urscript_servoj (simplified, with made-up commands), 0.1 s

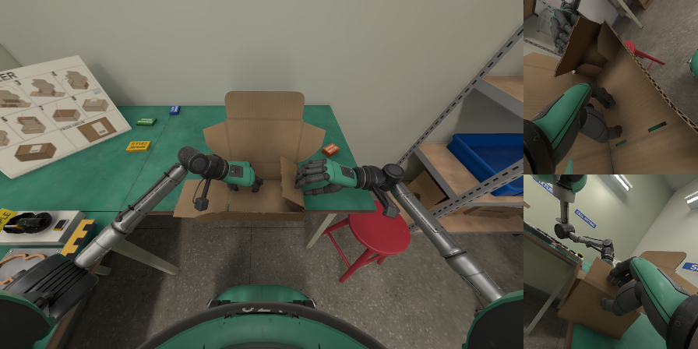R joints 10 40 -14 97 127 -73 -88, 399 -121 891, 3 77 -64, 4 63 77, 35, tips 15 21 124, 21 73 125, 4 70 125, -12 73 122, -28 75 109. L joints 26 32 -36 110 56 -68 -52, 446 55 821, 28 0 -96, -5 100 -1, 43, tips 15 -17 124, 24 -75 126, 6 -76 125, -10 -40 66, -22 -39 60. Torso joints 262. Base. Head 0 46. Camera 122 0 1309, 62 0 -79, 0 -100 0
right: servoj([0.1711, 0.6969, -0.2374, 1.6882, 2.2160, -1.2680, -1.5406])
right: rq_move(161)
right: set_thumb([0.015, 0.021, 0.124])
right: set_index([0.021, 0.073, 0.125])
right: set_middle([0.004, 0.070, 0.125])
right: set_ring([-0.012, 0.073, 0.122])
right: set_little([-0.028, 0.075, 0.109])
left: servoj([0.4538, 0.5640, -0.6260, 1.9165, 0.9826, -1.1815, -0.9032])
left: rq_move(140)
left: set_thumb([0.015, -0.017, 0.124])
left: set_index([0.024, -0.075, 0.126])
left: set_middle([0.006, -0.076, 0.125])
left: set_ring([-0.010, -0.040, 0.066])
left: set_little([-0.022, -0.039, 0.060])
set_torso([0.262])
set_base([0.000, 0.000, 0.0000])
set_head([0.0001, 0.8018])

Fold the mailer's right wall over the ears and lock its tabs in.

right: servoj([0.1760, 0.6899, -0.2425, 1.6819, 2.2095, -1.2636, -1.5453])
right: rq_move(155)
right: set_index([0.021, 0.076, 0.126])
right: set_middle([0.004, 0.073, 0.126])
right: set_little([-0.028, 0.076, 0.109])
left: servoj([0.4567, 0.5535, -0.6464, 1.8915, 0.9530, -1.1809, -0.9017])
left: rq_move(119)
left: set_index([0.026, -0.089, 0.127])
left: set_ring([-0.010, -0.040, 0.067])
left: set_little([-0.021, -0.039, 0.060])
set_base([0.000, 0.000, -0.0001])
